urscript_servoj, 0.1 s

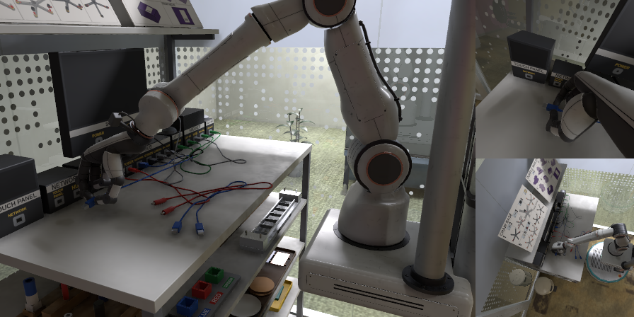R joints -18 15 112 -9 13 36, 668 241 33, 6 35 -94, 99 -15 0, 1, tips 25 51 154, 26 83 156, 9 64 89, -14 61 79, -31 59 72. Torso joints 442. Base. Camera 2 884 415, 39 -87 -30, -91 -41 -1
servoj([-0.3183, 0.2623, 1.9466, -0.1655, 0.2346, 0.6218])
rq_move(253)
set_thumb([0.025, 0.051, 0.154])
set_index([0.026, 0.083, 0.156])
set_middle([0.009, 0.064, 0.089])
set_ring([-0.014, 0.061, 0.079])
set_little([-0.031, 0.059, 0.072])
set_torso([0.442])
set_base([0.000, 0.000, 0.0000])

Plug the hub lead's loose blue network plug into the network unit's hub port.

servoj([-0.3383, 0.2673, 1.9341, -0.4178, 0.2705, 0.8772])
rq_move(255)
set_thumb([0.028, 0.065, 0.149])
set_index([0.028, 0.069, 0.149])
set_ring([-0.014, 0.060, 0.079])
set_little([-0.030, 0.059, 0.073])
set_base([0.000, 0.000, -0.0001])
